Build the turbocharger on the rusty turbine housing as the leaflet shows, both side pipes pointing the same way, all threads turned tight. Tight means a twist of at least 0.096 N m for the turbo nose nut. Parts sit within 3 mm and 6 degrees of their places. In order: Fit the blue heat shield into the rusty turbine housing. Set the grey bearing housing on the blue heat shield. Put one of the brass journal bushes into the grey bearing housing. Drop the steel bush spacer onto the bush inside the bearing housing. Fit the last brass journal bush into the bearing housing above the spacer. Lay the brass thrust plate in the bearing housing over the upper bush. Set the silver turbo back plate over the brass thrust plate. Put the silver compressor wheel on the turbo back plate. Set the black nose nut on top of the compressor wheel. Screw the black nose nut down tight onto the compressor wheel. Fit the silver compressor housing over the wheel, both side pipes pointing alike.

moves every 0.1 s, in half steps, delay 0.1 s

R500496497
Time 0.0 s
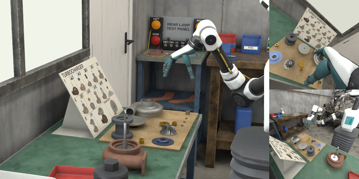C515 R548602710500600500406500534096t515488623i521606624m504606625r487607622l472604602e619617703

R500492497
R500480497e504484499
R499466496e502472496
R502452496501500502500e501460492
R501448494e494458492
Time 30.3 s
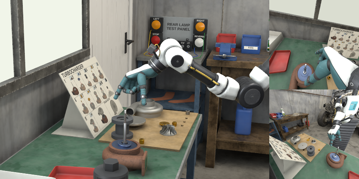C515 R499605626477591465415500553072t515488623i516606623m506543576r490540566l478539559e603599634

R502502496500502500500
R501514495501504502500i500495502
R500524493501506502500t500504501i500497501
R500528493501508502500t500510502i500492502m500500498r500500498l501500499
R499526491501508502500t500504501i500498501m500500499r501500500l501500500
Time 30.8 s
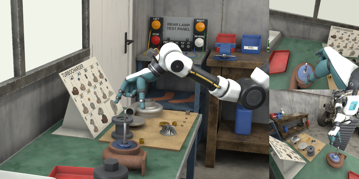C515 R498609625476591466417499556066t515492624i515602625m506544575r490540566l478539559e604599633

R499530491501508502500t500508502i500492502m500500498r500500499l501500499
R498530492502508503500t500500499i500498499m500500501r500500501l500500501
R498530492502508503500
R499528491501508502500
R499528491501508502500t500502499i500498499
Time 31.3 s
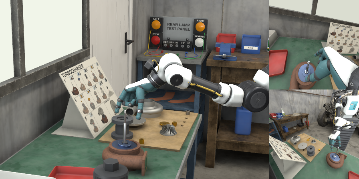C515 R497618623472591469421497562057t515498625i515595626m506544574r490540566l479539560e607601630

R499528491502508503500t500505500i500496500
R499528491502508503500t500503500i500498500
R499528491501508502500t500506501i500493501m500500499r500500499l500500499
R500530493501508502500t500503499i500496496m500499500r500499500l501500500
R499530494502508503500t500504496i500495493r500500501
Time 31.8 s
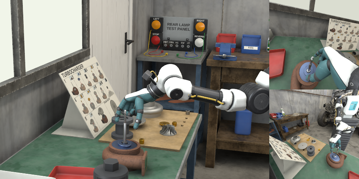C515 R496626622468591472426495567049t515503625i515589626m506544574r490540566l478539559e608602627

R499530491501508502500t500503494i500497492r500500501
R499528491501508502500t500504493i500497492
R499528491502508503500t500504494i500497494
R498532492504508502500t500506491i500497494
R498538492503508501500t500504498i500497500m500500499r500500499l500500499
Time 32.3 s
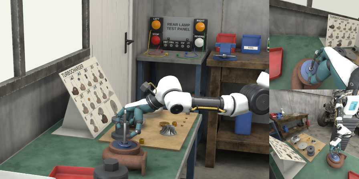C515 R495634620465590475431492572038t515510616i515582614m506543574r490540567l479539560e609602624

R499538494501506502500t500502496i500499498m500501500l499500500
R502538496t500502500i500497499
R503532498t500506498i501494497m500500497r500500498l500500498
R504528500t500500499i500499500m500499500r500501500l501500500
R503518501t500498498i500503500m500500501r500500501
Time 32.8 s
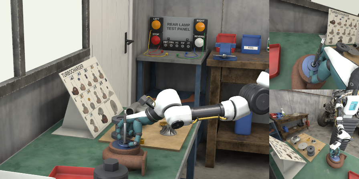C515 R495645619463590477433492574029t515516612i516576610m506544573r490540565l478539559e609601623

hold
R502504499t499498498
Rt499499498i499503499
Rt501510497i501490498
Rt501512497
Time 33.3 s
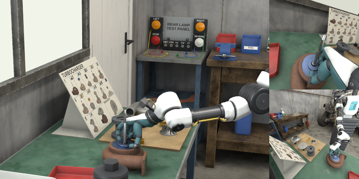C515 R495646619463590477433491574032t516514608i516578609m506544575r490540566l479539560e609601624

Rt501510499
Rt499503498i500500498m500500499r500500499
Rt500506498i501496497m500500497r500500497l500500498
Rt500510497i501492496
Rm500500497r500500497l501500497
Rt500511498i501490497m500500497r500500497
Rm500500497r500500497l501500498
Rt500511497m500500497r500500497l500500498
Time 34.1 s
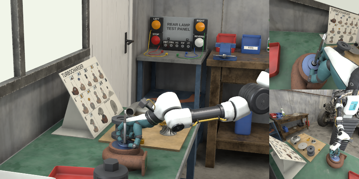C515 R495646619464590477433492574026t517518607i516575608m506544570r490540562l479539556e609601624

Rm500500497r500500497l500500498
hold
R503498498m500500497r500501497l500501498
R503498498500500500500
R503500498496500498500m500500497l500501498
R502502499494500494500
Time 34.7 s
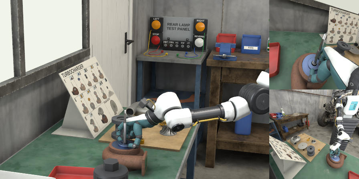C515 R495646619464590477433492574026t517519607i516575608m506544565r491540557l479540553e609601623

R502504499493500492500m500501498r499501499l500501499
R502506499492500491500
hold
R502508499r500502499
hold
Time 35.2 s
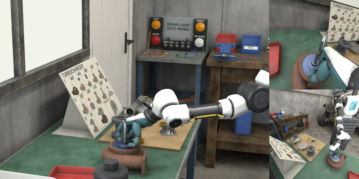C515 R495646619468590472433499575026t517519607i516575607m506545563r490541556l478541551e607600624

hold
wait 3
R503500498
R503492498
R503490498
hold
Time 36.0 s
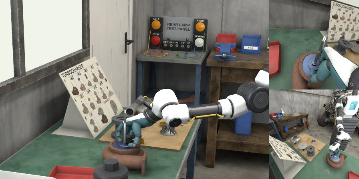C515 R495647619469591472433500574026t516519607i516575608m506545563r490543556l478541551e607600624

R503492498
hold
hold
hold
hold
hold
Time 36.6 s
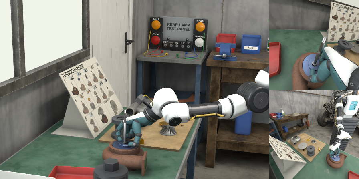C515 R495646619469591472433500574025t516519607i516575608m506545563r490543556l478541551e607600624

R503496498
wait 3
R502498499
R502502499
R502504499
R502504499
R503504498
